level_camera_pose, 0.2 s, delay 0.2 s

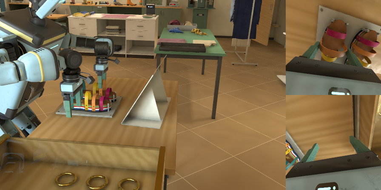R -270 471 1073, 1 100 0, -13 0 -99, 101. L -223 531 1565, -1 100 -6, -10 -6 -99, 85. Base. Camera 636, 1 35 93, 100 -2 0
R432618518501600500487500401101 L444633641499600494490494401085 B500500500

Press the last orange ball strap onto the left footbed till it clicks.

L444636641499600493491493401073
